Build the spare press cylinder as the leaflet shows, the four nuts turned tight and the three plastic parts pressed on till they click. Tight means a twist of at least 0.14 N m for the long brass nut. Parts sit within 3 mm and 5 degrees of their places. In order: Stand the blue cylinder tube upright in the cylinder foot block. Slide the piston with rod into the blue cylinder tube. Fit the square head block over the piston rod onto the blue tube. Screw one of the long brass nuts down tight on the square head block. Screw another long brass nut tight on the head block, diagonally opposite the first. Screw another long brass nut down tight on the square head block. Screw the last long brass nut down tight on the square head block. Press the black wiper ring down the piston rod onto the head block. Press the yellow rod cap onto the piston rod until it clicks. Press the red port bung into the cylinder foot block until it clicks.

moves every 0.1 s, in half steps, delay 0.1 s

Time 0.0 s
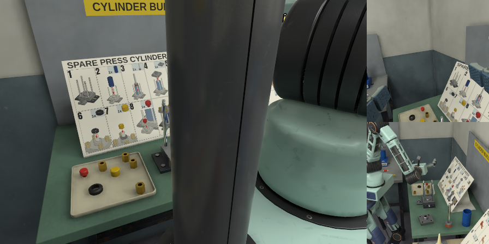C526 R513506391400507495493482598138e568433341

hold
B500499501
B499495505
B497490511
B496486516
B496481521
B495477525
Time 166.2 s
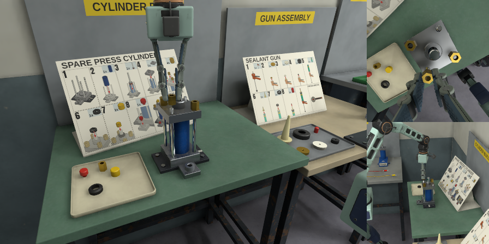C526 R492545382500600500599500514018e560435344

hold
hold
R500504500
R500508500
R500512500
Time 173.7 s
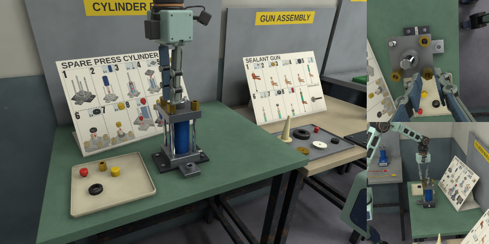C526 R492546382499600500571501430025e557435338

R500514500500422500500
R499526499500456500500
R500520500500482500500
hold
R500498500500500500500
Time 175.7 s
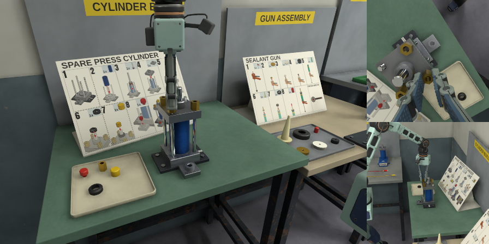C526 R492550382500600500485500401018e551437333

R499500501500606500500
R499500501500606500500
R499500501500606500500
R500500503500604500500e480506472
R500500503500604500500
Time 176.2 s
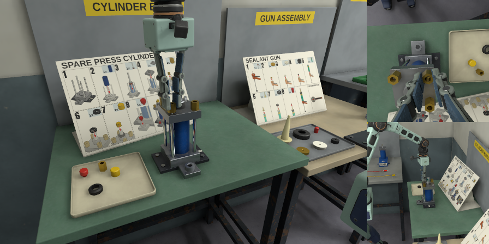C526 R492550382500600500408500460018e546438328

R500500503501606499500
R500500503501606499500
R501500501501604499500
R501500501501608499500
R501500501501606499500
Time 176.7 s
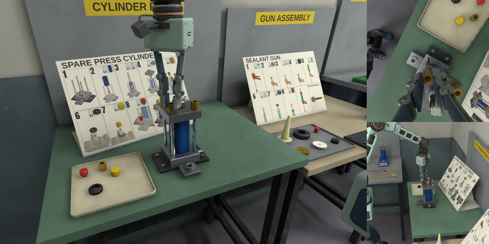C526 R492550382500600500417500556018e541441322

R501500501501604499500e477516472
R501500501501606499500
R501500501501606499500
R501500501500606500500
R501500501500604500500
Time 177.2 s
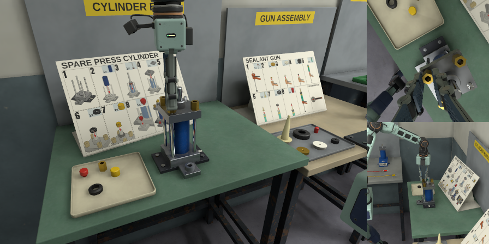C526 R492550382500600499503501600018e536445315

R501500501500606497500e473526471
R503500500500606497500
R501500499500598500500
R501500499500562500500
hold
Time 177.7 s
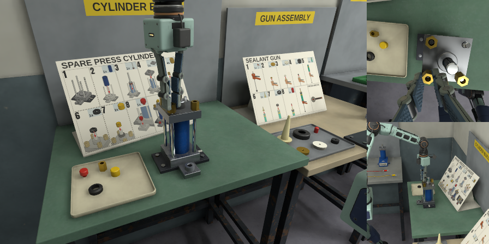C526 R492550383499600499578501562018e530451310

hold
R500500500500500500500
R500500500500500500510
R500500500500500500507
hold
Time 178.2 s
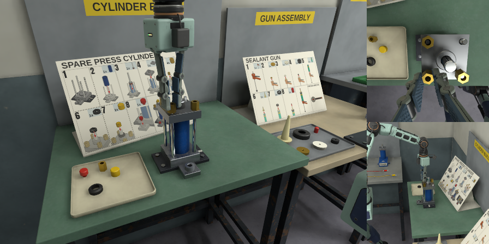C526 R492550383499600499579501562025e530451310

hold
R500498500
R500486500500488500500
R500476500500470500500
R503482500500438500500
R500494500500408500500e518482516
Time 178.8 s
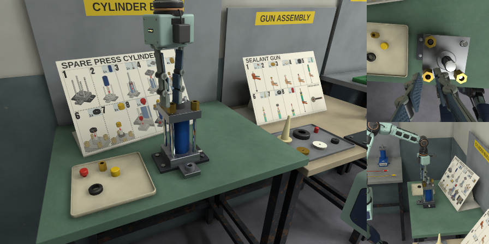C526 R492547382500600499567501574025e533448311

R500498500500394500500
R500500500501392499500
R500500500500390500500
R500500500500388500500
R499498501500390500500
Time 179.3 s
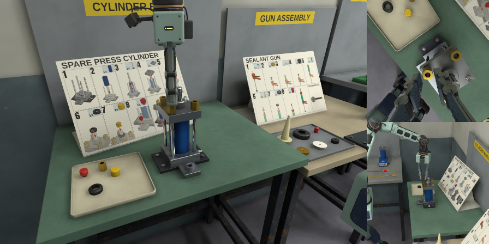C526 R492547382501600500472500596025e539442317

R500498500500392500500
R500500500500392500500
R500500500500390500500e516490520
R500500500500392500500
R500500500500390500500
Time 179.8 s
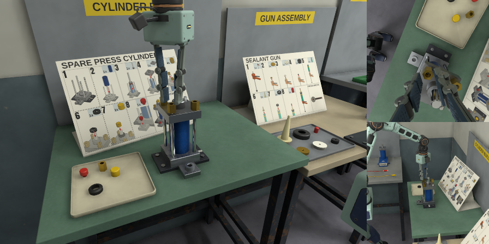C526 R492547382500600501403500525025e545439323

R500500500499390499500
R500500500499390499500
R500502500500388500500
R501500501500388500500
R501498499500390500500e515496516
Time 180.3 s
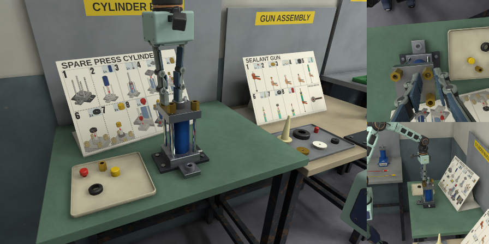C526 R492547382500600501431501428025e550436330

R500500500500392500500
R500500500500392500500
R501500501500392500500
R500500500499390499500
R500500500499390499500
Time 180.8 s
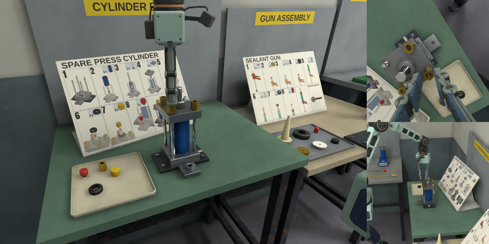C526 R492547382499600501527501404025e554436336

R500502500500392500500
R500502500500396500500e508498514
R500512500500424500500
R499524499500456500500
R500520500500482500500
